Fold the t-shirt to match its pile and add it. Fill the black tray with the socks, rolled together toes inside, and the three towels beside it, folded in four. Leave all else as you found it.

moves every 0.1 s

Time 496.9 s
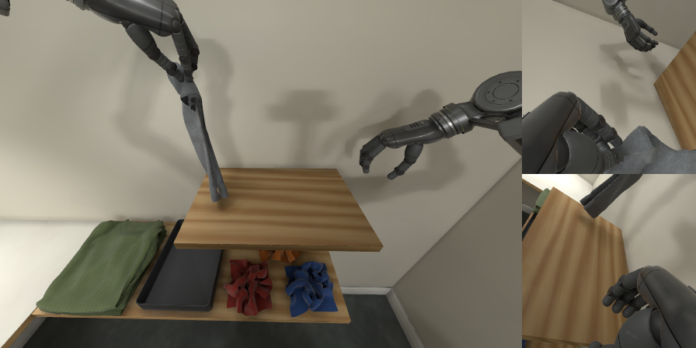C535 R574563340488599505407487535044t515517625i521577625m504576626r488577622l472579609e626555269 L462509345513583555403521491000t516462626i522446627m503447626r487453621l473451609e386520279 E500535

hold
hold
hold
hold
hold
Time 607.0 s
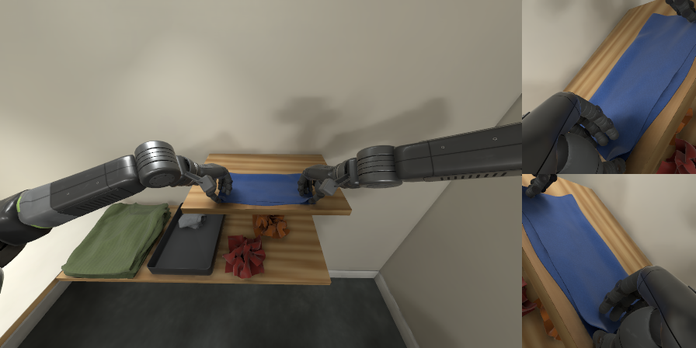C535 R534589346492599514451484586024t515528624i522567626m504566625r487565622l472569610e604509274 L470589347508599512450514415027t515474625i521432625m504432626r487431622l472433610e383562288 E500535

R502498496495500497500t500495500i499503499m500504500r500505500l501503500e490491500 L500499496496500503500t500503500i499497500m500498500l501495499
R501498496496500497500e495496501 L499499496497500502500
R501499496496500498500l501501500e500501501 L498499497497500501500
R501499497497500498500e501502501 L498498497498500501500
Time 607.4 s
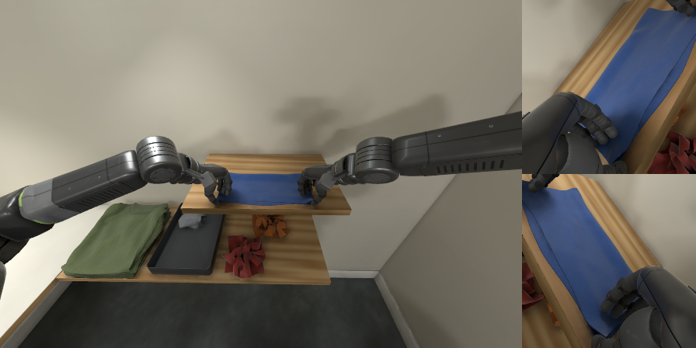C535 R534589345495599509450490586029t515525625i521568625m504569626r487569622l472571610e602506274 L469589346505600508449509414028t515475625i521432626m504431626r487431622l472429609e384561289 E500535

R501498497e504504501 L499497498499500501500
R500494498e506505499 L500493498
R501487496e510507497 L501487497
R500481495e513508494 L501481495
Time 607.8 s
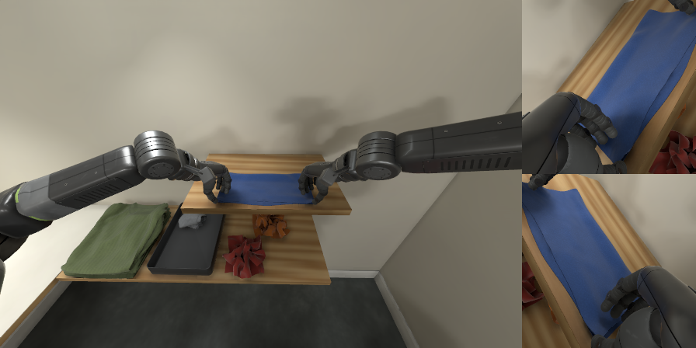C535 R535586344496600507451492587028t515525625i521568625m504569626r487569622l473571610e604508274 L469586345504600507449508414028t515475625i521432626m504431626r487431622l472429609e384560290 E500535

R500475494e514508493 L500475493
R500474494e512508493 L500474493
R500482496e508505496 L500481495
R500492497
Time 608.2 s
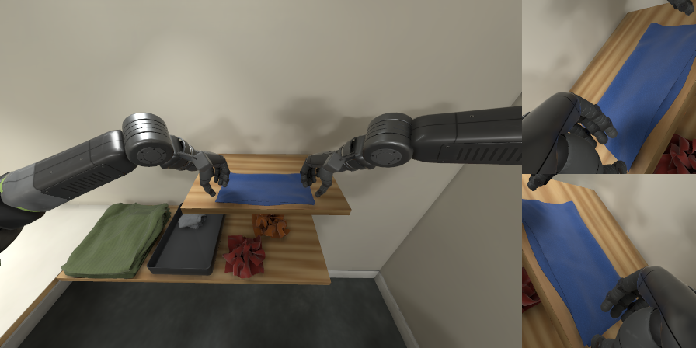C535 R535578342496600507450491586028t515525625i521568625m504569626r487569622l473571610e609511271 L469578343504600507449508414028t515475625i521432626m504431626r487431622l472429609e384556290 E500535

hold
hold
hold
R501499499
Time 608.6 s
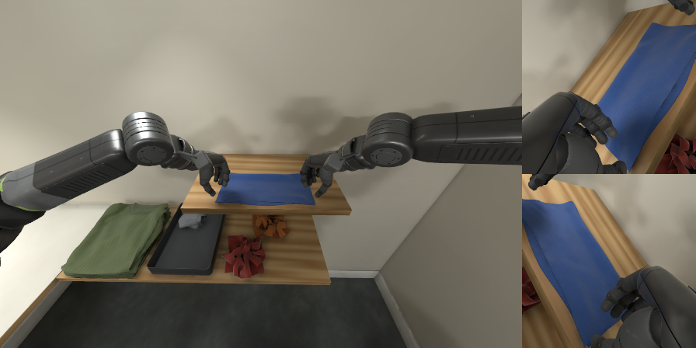C535 R535578342496600507450492586028t515525625i521568625m504569626r487569622l473571610e609511271 L469578343504600507449508414028t515475625i521432626m504431626r487431622l472429609e384555290 E500535

R503497499500501501500
R506495500500503501500 L500499499
R511493501499504502500
R516491502499506503500e507499488
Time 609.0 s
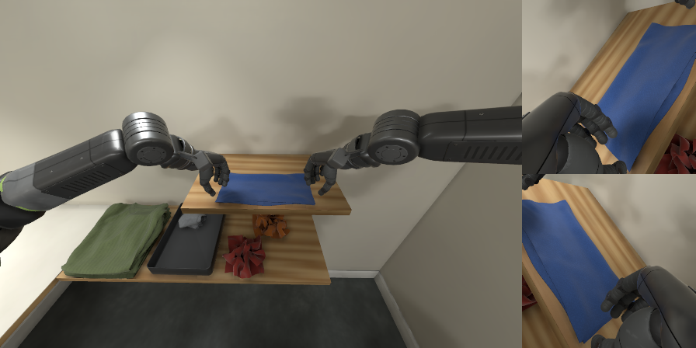C535 R538576343494600507454491588028t515525625i521568625m504569626r487569622l473571610e611511270 L469578344504600507449508414028t515475625i521432626m504431626r487431622l472429609e384555290 E500535

R521488502499508505500e509499484
R525486501500510506500e512500480
R529484501499511508500e515503478
R532483500499512509500e516505475
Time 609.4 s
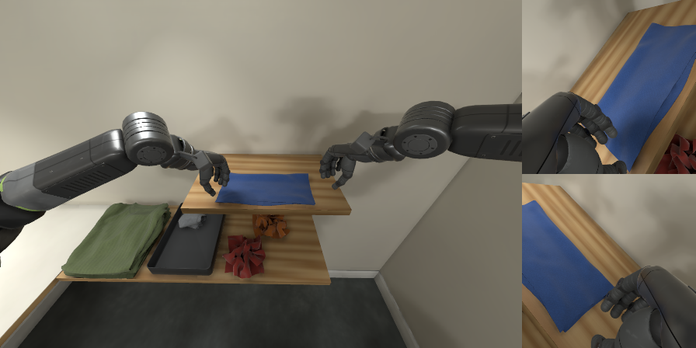C535 R548571344486599507468489594028t515525625i521568625m504569626r487569622l473571610e615512262 L469578344504600507449508414028t515475625i521432626m504431626r487431622l472429609e384555290 E500535

R534481499499513511500e517508473
R536481497498514513500e518511471
R536481496498514515500e519515470
R535482494498514518500e519519470
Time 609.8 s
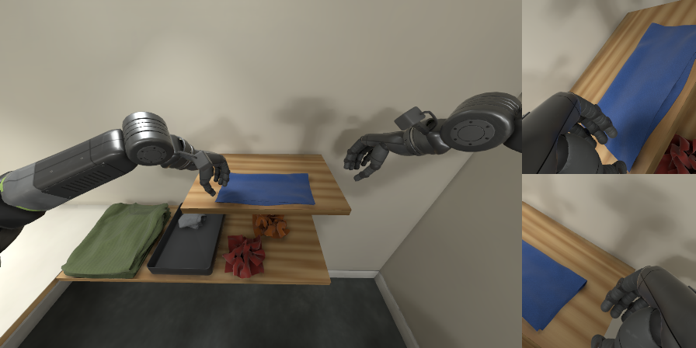C535 R561564343468594509489486598028t515525625i521568625m504569626r487569622l473571610e622516250 L469578344504600507449508414028t515475625i521432626m504431626r487431622l472429609e384555290 E500535

R533483492498513520500e519523470
R531484492498512522500e519528470
R529486492498511523500e517532475
R527488493498509523500e516536478
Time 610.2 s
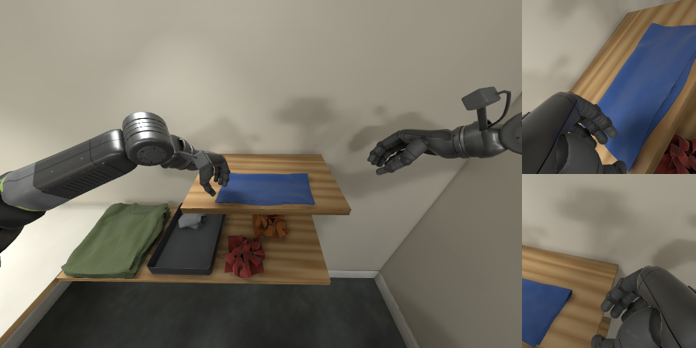C535 R573557340443581515509489599028t515525625i521568625m504569626r487569622l473571610e630527239 L469578344504600507449508414028t515475625i521432626m504431626r487431622l472429609e384556291 E500535

R526491495498506522500e514539483
R525496497499503520500e512543489
R523502500501500516500e509544495
R521509503503498511500e507543501
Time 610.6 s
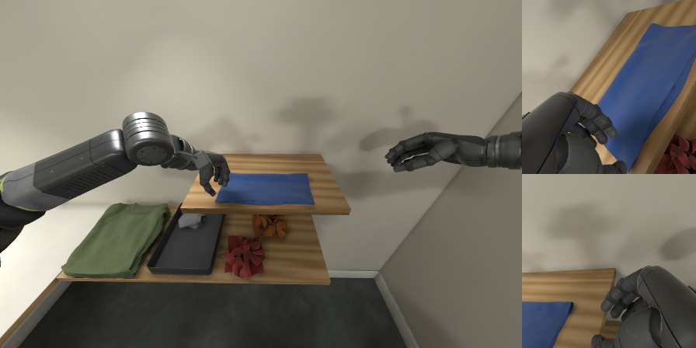C535 R582556340424563517515492598028t515525625i521568625m504569626r487569622l473571610e634544234 L469578344504600507449508414028t515475625i521432626m504431626r487431622l472429609e384555291 E500535

R518515507504495507500e504541508
R513520510504493503500e501540515
R508525513504491500500e498539521
R500526516506488497500e495535527
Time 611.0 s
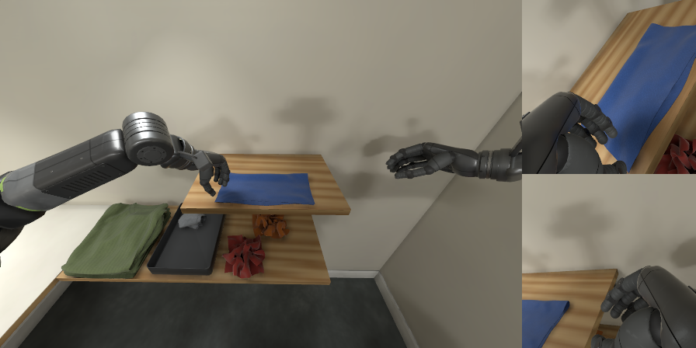C535 R587565344420559512505487599028t515525625i521568625m504569626r487569622l473571610e635561239 L469578344504600507449508414028t515475625i521432626m504431626r487431622l472429609e384556291 E500535

R491526518507486495500e493529532
R482524519507484494500e490523536
R475520520508482493500e488517539
R469517520509481492500e486511542
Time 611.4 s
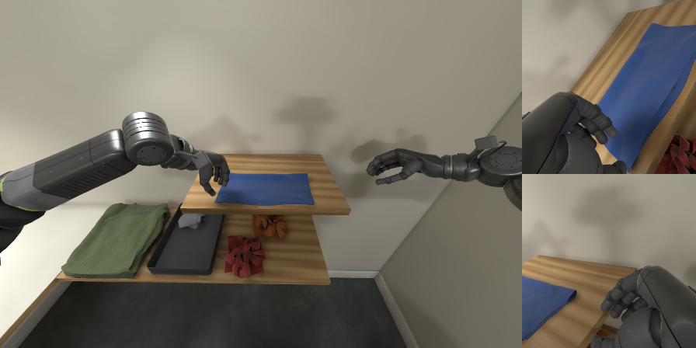C535 R580575352424565500480477595028t515525625i521568625m504569626r487569622l473571610e631571253 L468578344504600507449508414028t515475625i521432626m504431626r487431622l472429609e384555290 E500535

R466513519509480490500e483505543
R464509518509480489500e482499543
R463505517510480488500e480493542
R463501515511480488500e480488539
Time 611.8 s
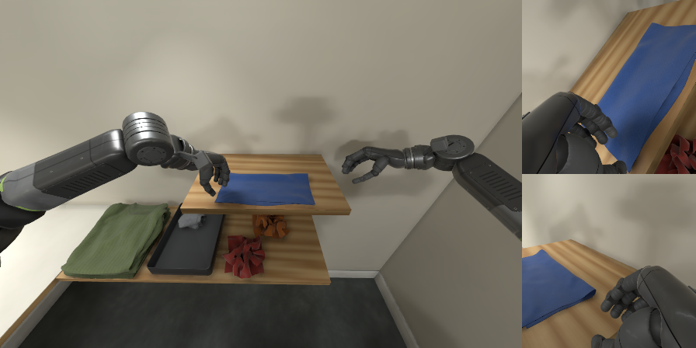C535 R567579359436576489451471582028t515525625i521568625m504569626r487569622l473571610e625571270 L469578343504600507449508414028t515475625i521432626m504431626r487431622l472429609e384555290 E500535

R464498513512480487500e479484537
R466495511512481486500e479480534
R470493510511482486500e478477531
R475490508511483486500e479474527
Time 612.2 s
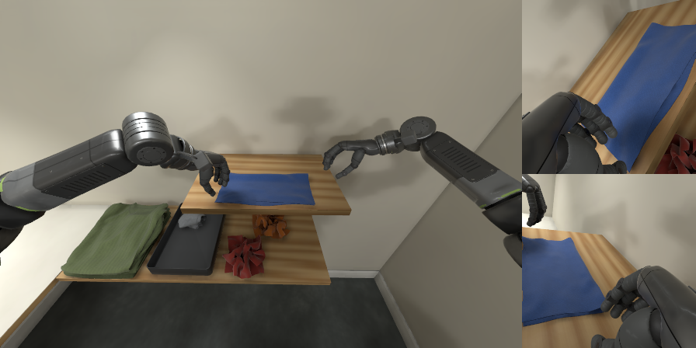C535 R555578364455588487426471561028t515525625i521568625m504569626r487569622l473571610e616564284 L469578343504600507449508414028t515475625i521432626m504431626r487431622l472429609e384555290 E500535

R478489507510484486500e479473524
R482488507510486486500e480473521
R485487506509487487500e481474517
R488486505509488488500e482475514
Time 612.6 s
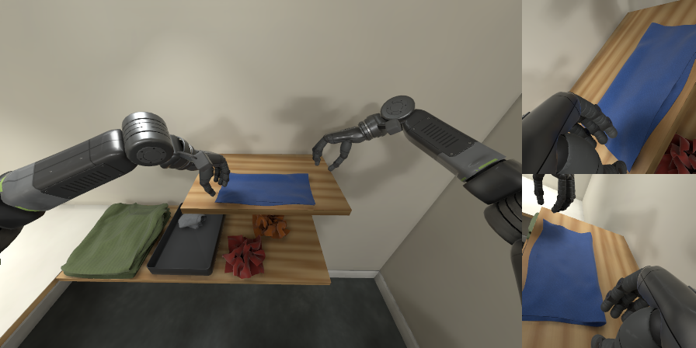C535 R549574367475596492411480541028t515525625i521568625m504569626r487569622l473571610e609553292 L469578343504600507449508414028t515475625i521432626m504431626r487431622l472429609e384555290 E500535

R491487504508490489500e484477511
R493487503507491490500e485479509
R495488502506492491500e487481507
R496489501505494493500e489484506
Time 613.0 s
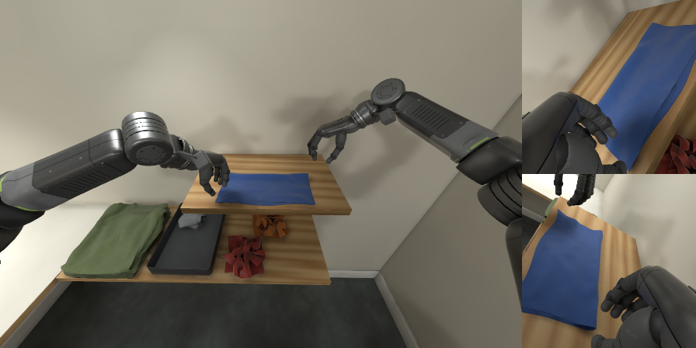C535 R547570369487599498405488530028t515525625i521568625m504569626r487569622l473571610e603544296 L469578343504600507449508414028t515475625i521432626m504431626r487431622l472429609e384555290 E500535

R498491501504496495500e492488504
R499494500502497496500
R500496500
R499498499501499499500
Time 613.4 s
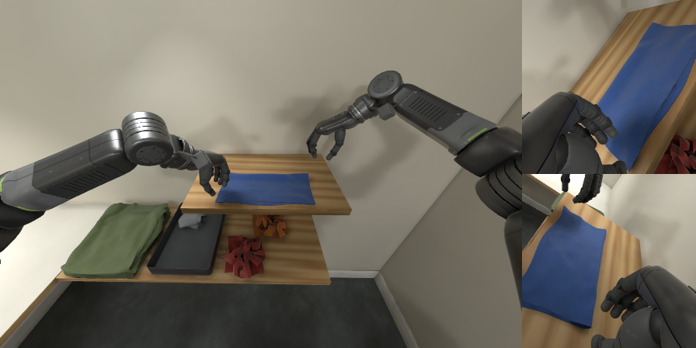C535 R547568370493600501403493525028t515525625i521568625m504569626r487569622l473571610e601541297 L469578343504600507449508414028t515475625i521432626m504431626r487431622l472429609e384555290 E500535

R499498499
hold
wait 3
R500496498
R500494498
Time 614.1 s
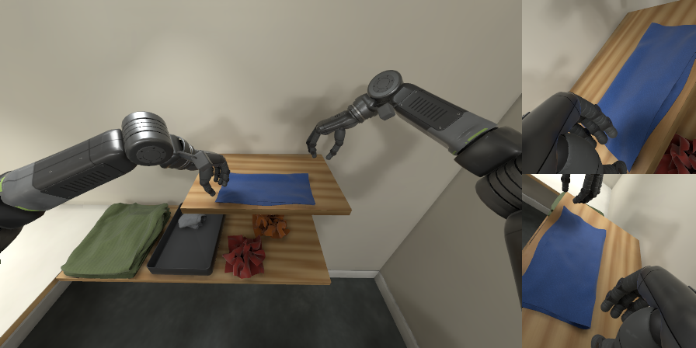C535 R547567370493600502403493525028t515525625i521568625m504569626r487569622l473571610e601540297 L469578343504600507449508414028t515475625i521432626m504431626r487431622l472429609e384555290 E500535

hold
hold
hold
R499499500t500501500m500499500 L504498499500503500500t500499500m500501500
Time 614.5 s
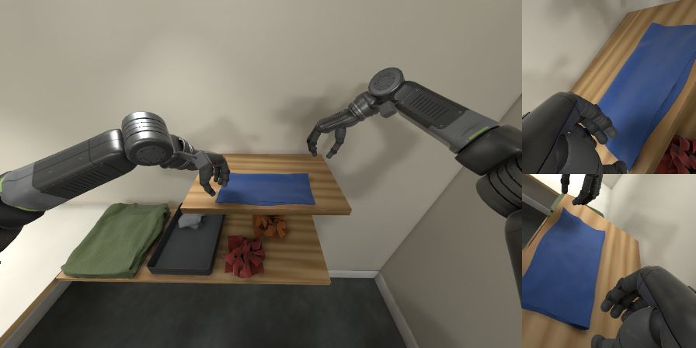C535 R547566370493600502403493525028t515525625i521568625m504569626r487569622l473571610e600540297 L469578343504600507449508414028t515475625i521432626m504431626r487431622l472429609e384555290 E500535

R498499500 L509497499500507500500
R497501501500499499500 L514496500499511501500
R497503501 L518496500499513501500
R496504501499498499500 L522496500500514501500
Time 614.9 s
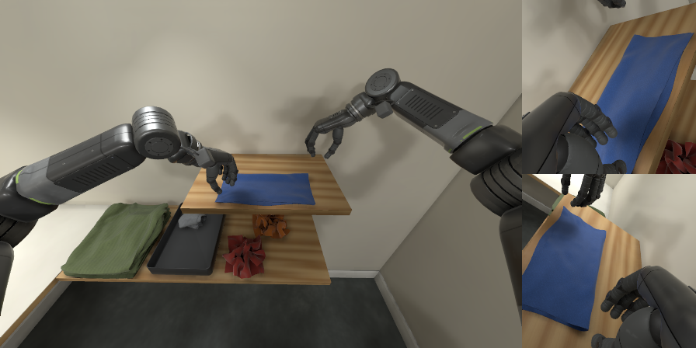C535 R546567371494600502403494524027t515526625i521568625m504568626r487569622l473571610e599540298 L475577344504600505437507423027t515474625i521432626m504432626r487431622l472429609e387555293 E500535

R496505501 L524496500500515500500
R495505501500499499500 L525497500500515500500
R494505501500499498500 L527498500499515500500e519498515
R494505500500498498500 L528499500499514501500
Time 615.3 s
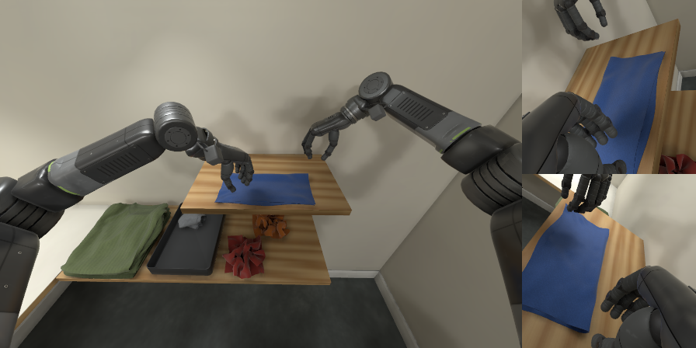C535 R544570372496600501402496522027t515526625i521568625m504568626r487569622l473571610e597541299 L485576344505600503422506438027t515474625i521432626m504432626r487431622l472429609e394555298 E500535

R494506500 L528498501500514501500
R493507500500499499500 L530499501500514501500
R492506500500498499500 L532499501500514501500
R492505499500498499500 L535500501499514501500
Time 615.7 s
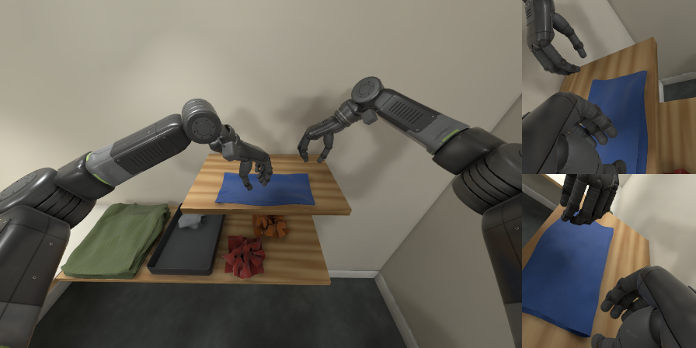C535 R541573372497600500402497519027t515526625i521568625m504568626r487569622l473571610e595542300 L497576345503600502411504454027t515474625i521432626m504432626r487431622l472429609e404555305 E500535

R492505499500498499500 L537501502499513501500
R491506499500498499500 L540502502500513501500
R490507500500498499500 L542503502500512501500
R490508499500498499500 L542504501500512501500e542497512
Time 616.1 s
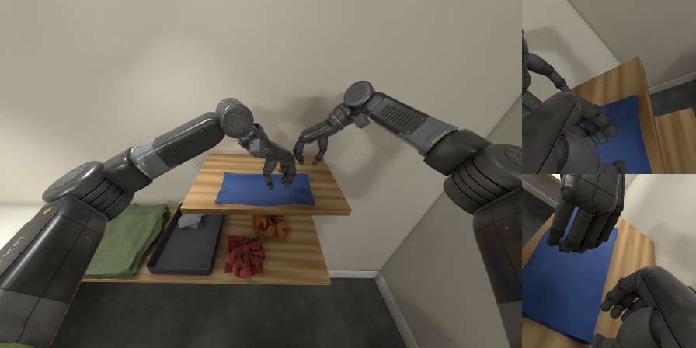C535 R538575372498600500401498517027t515526625i521568625m504568626r487569622l473571610e593543302 L511577346502600501405502468027t515474625i521432626m504432626r487431622l472429609e419555311 E500535

R489509499500498498500 L541505501500512502500
R490511499 L538507501500511501500
R489514499e495503503 L536511500500509501500
R492517498 L526516499500506500500
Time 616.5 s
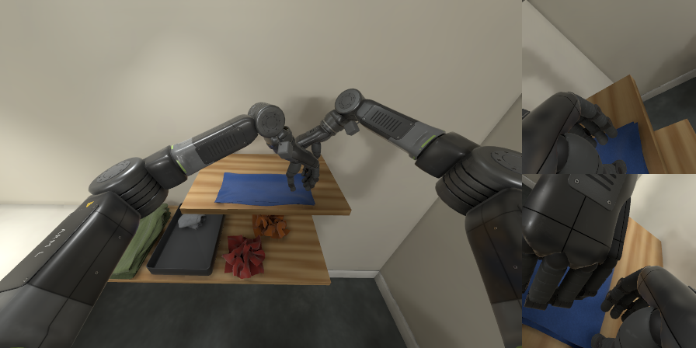C535 R534581372500600500401500515027t515526625i521568625m504568626r487569622l473571610e590544303 L529582346499600500401499484027t515474625i521432626m504432626r487431622l472429609e436555314 E500535

R494518498 L516518498501504500500
R497517498 L506518499
R498514499 L501514499
R499508499 L499508498500500499500
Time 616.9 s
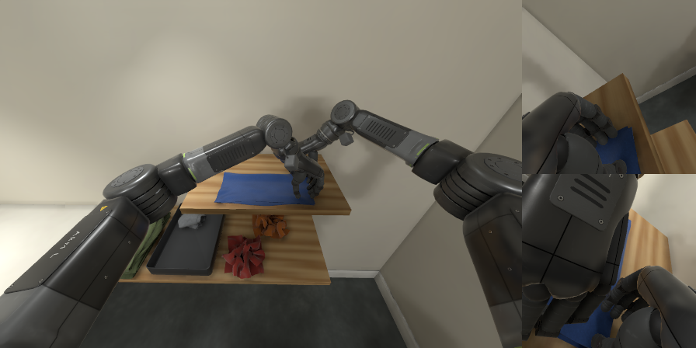C535 R533588372500600500401500515027t515526625i521568625m504568626r487569622l473571610e591547303 L532588346499600500401499487027t515474625i521432626m504432626r487431622l472429609e440559314 E500535

L499502498
hold
R499499498
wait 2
L498499499
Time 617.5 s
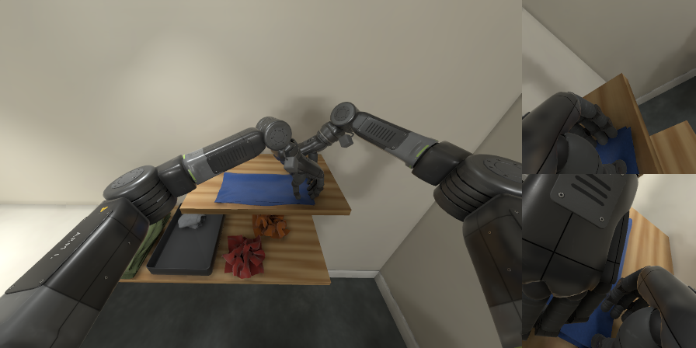C535 R533588372500600500401500515027t515526625i521568625m504568626r487569622l473571610e591548303 L532589346500600500401500487027t515474625i521432626m504432626r487431622l472429609e439559314 E500535

R498500499 L497499499
R497501499
hold
hold
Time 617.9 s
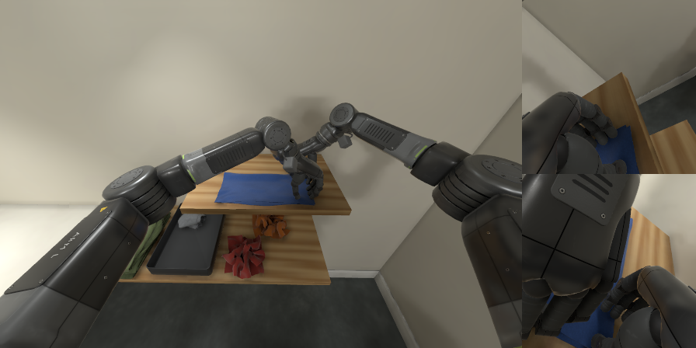C535 R533589372500600500401500515027t515526625i521568625m504568626r487569622l473571610e591548303 L532589346500600500401500487027t515474625i521432626m504432626r487431622l472429609e439559314 E500535

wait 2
R499500498 L499499499
L499500499
R499501499 L499501499
R499501499 L499502499
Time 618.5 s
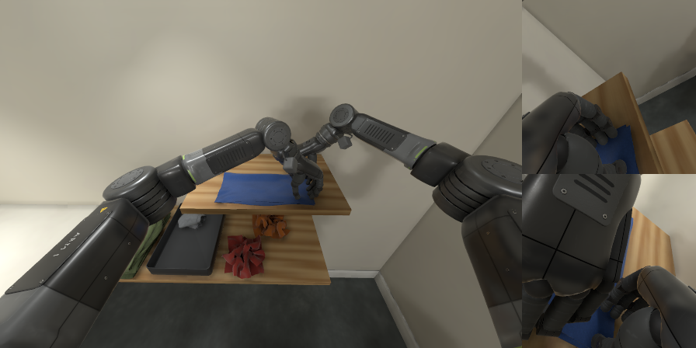C535 R533590372500600500401500515027t515526625i521568625m504568626r487569622l473571610e591548303 L532589346500600500401500487027t515474625i521432626m504432626r487431622l472429609e439560314 E500535

R499501499
R499501498 L498501498
R499501498 L498501498
R499502498 L499502499
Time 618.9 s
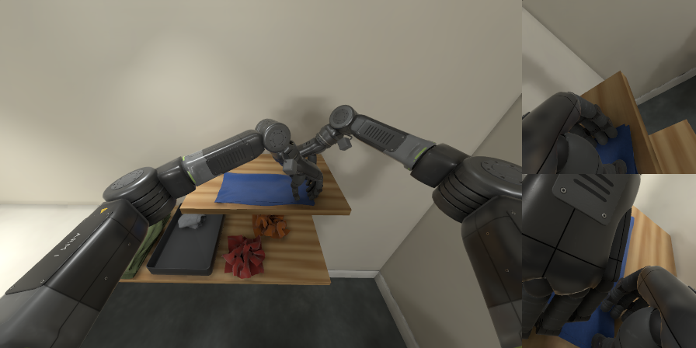C535 R533590372500600500401500515027t515526625i521568625m504568625r487569622l473571610e591549303 L531590346500600500401500487027t515474625i521432626m504432626r487431622l472429609e439560314 E500535

R499502499 L499502499
hold
Li501500500
Rt500499500 Lm500499500
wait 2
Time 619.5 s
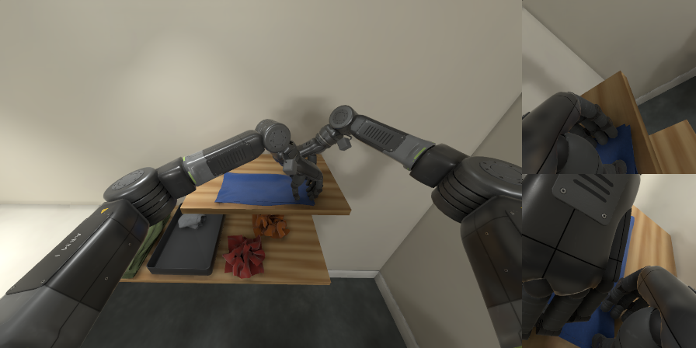C535 R533590373500600500401500515027t515526624i521568625m504568625r487569622l473571610e591549304 L532590347500600500401500487027t515474625i521432626m504432625r487431622l472429609e439561314 E500535

R498502499500499501500t500503500i500498500m500496500r500496500l500497500 L497502499500500499500t500496500i500504500m500503500r500504500l500503500
R497502499500499503500t500505500i500496500m500495500r500494500l500495500 L496502498500500497500t500494500i500506500m500505500r500506500l500505500
R496502499i500496500m500494500 L495502498500500497500l500505500
R496503499t500505500i500496500m500494500r500494500l500495500 L495503499t500494500i500506500m500505500r500506500l500505500
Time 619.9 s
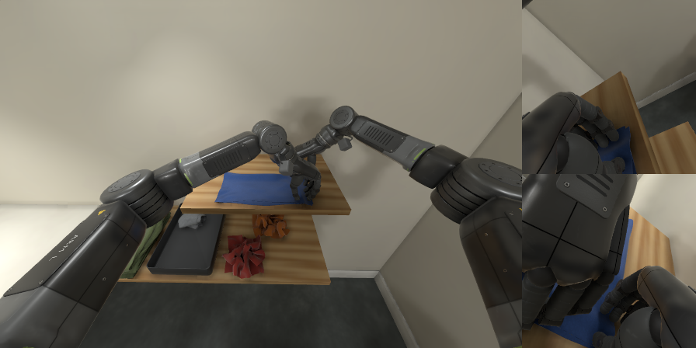C535 R532590373498600500401498515019t515529624i521564625m504562626r487563622l473566610e591550304 L531590347503600500401503487018t514470625i521437626m504437625r487437622l472434609e437562314 E500535

R495503500t500505500i500496500m500494500r500494500l500494500 L496503499t501494500i500506500m500505500r500506500l500505500
R495503500t500505500i500496500m500494500r500494500l500494500 L496503499t501495500i500506500m500505500r500506500l500505500
R496503500t500506500i500496500m500494500r500494500l500494500 L496503499t500494500i500507500m500505500r500506500l500505500
R496503499t500506499i500496500m500494499r500494500l500494500 L496503499t500494500i500507500m500505500r500506500l500505500
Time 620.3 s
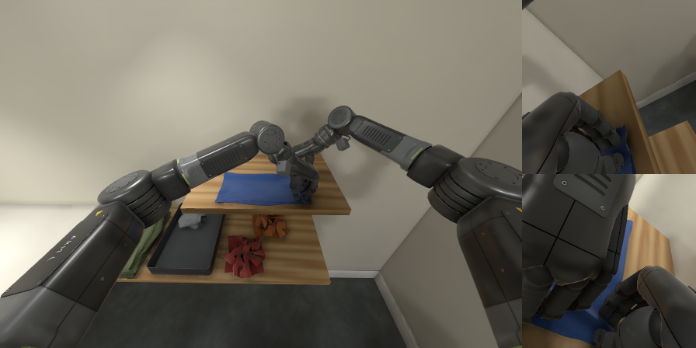C535 R531590373498600500401498514010t515533625i521560625m504555626r487556622l472559610e590550305 L530590346503600500401503487007t515465625i521443627m504443625r487444622l472440609e436562314 E500535

R496503499t500506499i500495500m500494499r500494500l500494500 L496503499t500493499i500508499m500505500r500506500l500505500
R496503499t500506499i500495500m500494499r500494499l500494500 L496503499t500492499i500509498m500506500r500506499l501505500
R497502500t500505500i500495500m500495500r500494499l500494500 L496503499t501495499i499505498m500506499r500506499l501505500
R498501500t500501500i500495500m500495500l500495499 L497502499t501496499m500507499l500505500
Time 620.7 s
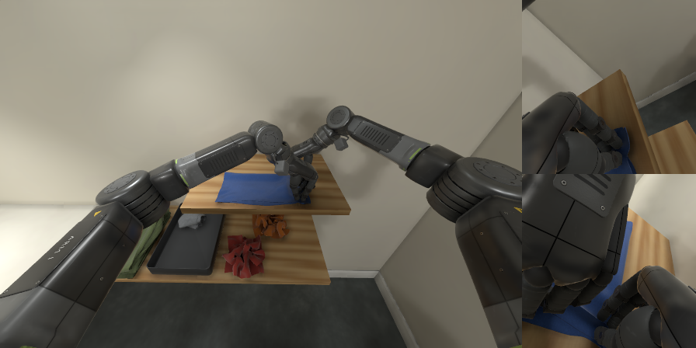C535 R530590373498600500401498514002t515535625i521554626m504550626r487548621l472551610e590550305 L529590346503600500401503487001t514463626i521448626m504447626r487451622l473446609e435562314 E500535

Ri500495500 Lm500507499l500505500
Rt500501499i500494499 L498502499t502487496i500507498m500504498l500504500
Rt500504499 Lt503478493i499511496m501505497
Rt500513497i500495498m501496498 Lt504472489i499514494m501506495
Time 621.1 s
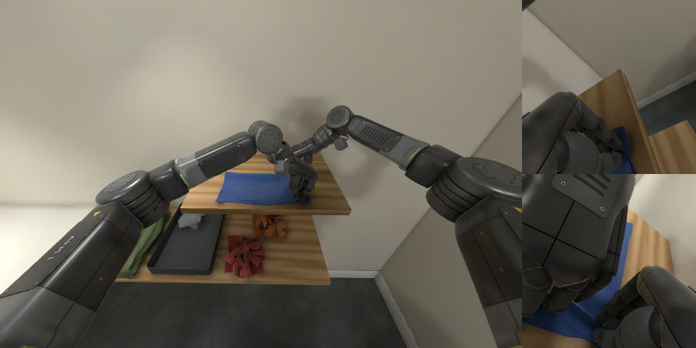C535 R530590373497600500401497514001t516533625i521551626m503548626r487547621l472549609e590550305 L529590346503600500401503487000t513464625i521450626m503448626r487452622l472451609e435562314 E500535

Rt501521493i499492496m501494496 Lm501507496
Rt502526490i499489495m501492496 Lt504473489
Li494511495
hold
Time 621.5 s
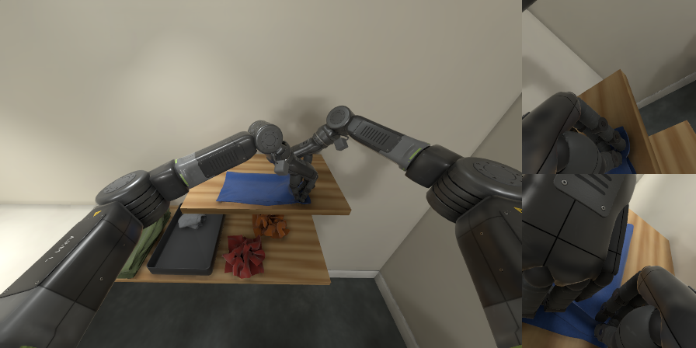C535 R530590373497600500401497514000t517538624i522551625m504546625r487547621l472549609e590550305 L529590346503600500401503487000t513463625i524452625m504447626r487452622l472451609e435562314 E500535

hold
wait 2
R499499499 L498500499i498512495
R499496499 L497497499
R498491500 L497493499
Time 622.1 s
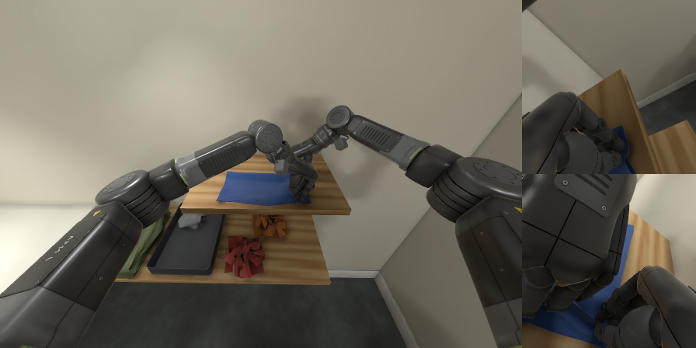C535 R530590373497600500401498514000t517538624i523551625m504546625r487547621l472549609e590550304 L528589346503600500401503487000t513463625i524453625m504447626r487452622l472451609e435562314 E500535

R498488499 L497489498
R497487499 L497487497
R498488498 L497488497
R498490499 L498491497
